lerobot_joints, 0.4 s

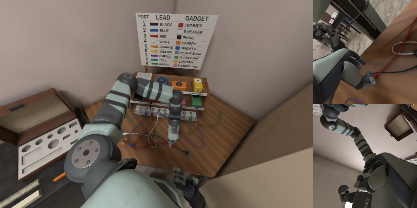R joints -5 28 129 110 23 -65 28, 230 7 1011, 13 1 99, -20 98 2, 14, tips 15 21 91, 14 58 92, 6 36 62, -9 34 55. L joints 92 40 73 103 68 -35 -169, 351 152 862, -1 1 -100, 80 59 0, 14, tips 14 -21 90, 14 -58 91, 6 -36 62, -8 -34 55. Torso joints 739. Base. Head 40 49. Camera 113 51 1469, 50 42 -76, 64 -77 0
{"right_j1.pos": -5.3, "right_j2.pos": 28.5, "right_j3.pos": 129.1, "right_j4.pos": 110.2, "right_j5.pos": 22.8, "right_j6.pos": -64.9, "right_j7.pos": 28.5, "right_grip.pos": 17, "right_thumb_x.pos": 14.9, "right_thumb_y.pos": 20.9, "right_thumb_z.pos": 91.0, "right_index_x.pos": 14.3, "right_index_y.pos": 57.9, "right_index_z.pos": 91.7, "right_middle_x.pos": 5.6, "right_middle_y.pos": 36.4, "right_middle_z.pos": 62.2, "right_ring_x.pos": -8.7, "right_ring_y.pos": 34.0, "right_ring_z.pos": 54.9, "left_j1.pos": 92.2, "left_j2.pos": 40.4, "left_j3.pos": 72.7, "left_j4.pos": 103.5, "left_j5.pos": 68.0, "left_j6.pos": -34.7, "left_j7.pos": -169.0, "left_grip.pos": 17, "left_thumb_x.pos": 14.4, "left_thumb_y.pos": -20.9, "left_thumb_z.pos": 90.3, "left_index_x.pos": 14.1, "left_index_y.pos": -57.9, "left_index_z.pos": 91.4, "left_middle_x.pos": 5.7, "left_middle_y.pos": -36.4, "left_middle_z.pos": 61.9, "left_ring_x.pos": -8.4, "left_ring_y.pos": -34.1, "left_ring_z.pos": 54.9, "t1.pos": 739.2, "forward.pos": 0.0, "left.pos": 0.0, "turn_left.pos": 0.0, "pan.pos": 40.1, "tilt.pos": 49.4}

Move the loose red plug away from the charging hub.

{"right_j1.pos": -5.4, "right_j2.pos": 28.5, "right_j3.pos": 129.1, "right_j4.pos": 110.6, "right_j5.pos": 22.8, "right_j6.pos": -64.6, "right_j7.pos": 28.5, "right_grip.pos": 17, "right_thumb_x.pos": 15.4, "right_thumb_y.pos": 20.2, "right_thumb_z.pos": 91.0, "right_index_x.pos": 14.1, "right_index_y.pos": 57.3, "right_index_z.pos": 91.7, "right_middle_x.pos": 5.6, "right_middle_y.pos": 36.9, "right_middle_z.pos": 61.8, "right_ring_x.pos": -8.7, "right_ring_y.pos": 34.0, "right_ring_z.pos": 54.4, "left_j1.pos": 95.9, "left_j2.pos": 28.5, "left_j3.pos": 61.3, "left_j4.pos": 93.7, "left_j5.pos": 59.1, "left_j6.pos": -40.5, "left_j7.pos": -171.2, "left_grip.pos": 17, "left_thumb_x.pos": 14.4, "left_thumb_y.pos": -20.6, "left_thumb_z.pos": 90.3, "left_index_x.pos": 14.0, "left_index_y.pos": -57.9, "left_index_z.pos": 91.4, "left_middle_x.pos": 5.7, "left_middle_y.pos": -36.4, "left_middle_z.pos": 62.0, "left_ring_x.pos": -8.4, "left_ring_y.pos": -34.1, "left_ring_z.pos": 55.1, "t1.pos": 738.1, "forward.pos": 0.0, "left.pos": 0.1, "turn_left.pos": 0.0, "pan.pos": 40.0, "tilt.pos": 49.4}
